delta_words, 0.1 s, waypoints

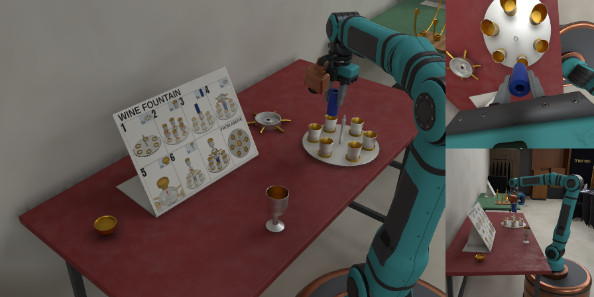R 332 700 1304, -1 100 -1, 70 0 -72, 33. Camera 899, 0 56 83, 100 1 0

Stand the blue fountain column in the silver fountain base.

R right 48 down 10 away 41 tipright 1 close 13
